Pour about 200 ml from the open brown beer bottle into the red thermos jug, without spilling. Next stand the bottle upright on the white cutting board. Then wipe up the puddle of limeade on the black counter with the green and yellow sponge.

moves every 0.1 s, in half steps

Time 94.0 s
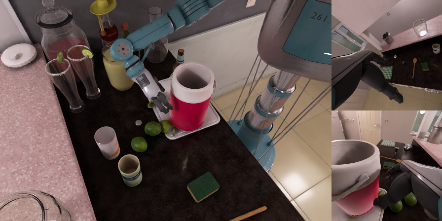C554 R504659378552584515528500404075t515502625i521592625m504592625e525605432 L603527346500600500540500592096t515512623i521394624m504394625e675518363

hold
hold
hold
hold
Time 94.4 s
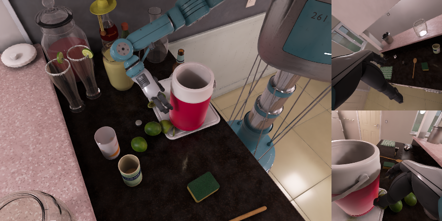C554 R504659378552584515528500404075t515502625i521592625m504592625e525605432 L603527346500600500540500592096t515512623i521394624m504394625e675518363

R504510501
R508522502
R513536504
R519546506
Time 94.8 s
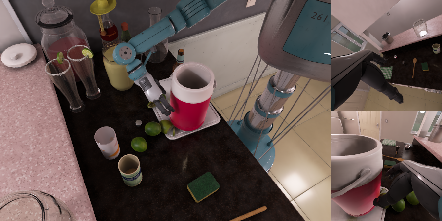C554 R505663378552584515528500404075t515502625i521592625m504592625e526607432 L603527346500600500540500592096t515512623i521394624m504394625e675518363

R521544506
R523536507e505526525
R523522507500498500500
R521512506500496500500
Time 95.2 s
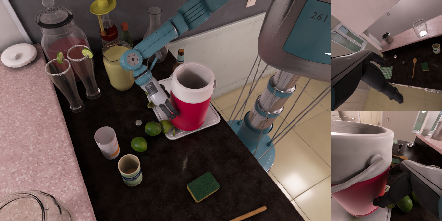C554 R510671380552584515529500404076t515502625i521593625m504592625e528612437 L603527346500600500540500592096t515512623i521394624m504394625e675518363

R520504504500492500500
R521502506500490500500
R521500506500488500500i501498500
R519500508501488498500i501497501
